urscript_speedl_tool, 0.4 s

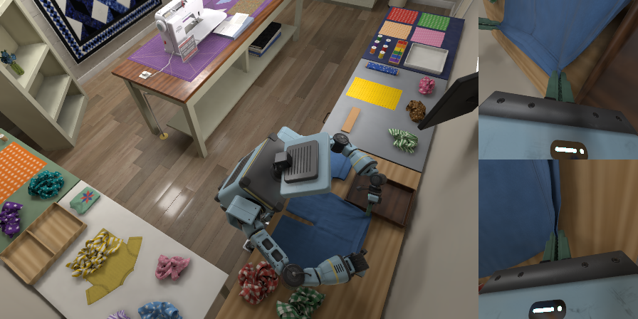R 447 1506 316, 5 100 8, 86 0 -50, 3. L 625 1508 617, -24 70 -68, 36 71 60, 3. Base. Camera 1576, -6 82 56, 100 8 0

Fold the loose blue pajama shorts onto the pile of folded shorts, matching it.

speedl(in_tool([0.000, 0.000, 0.000, 0.00, 0.00, 0.00]), a=5) # right
rq_move(250) # right
speedl(in_tool([0.000, 0.000, 0.000, 0.00, 0.00, 0.00]), a=5) # left
rq_move(255) # left
set_base([-0.001, 0.000, 0.000])
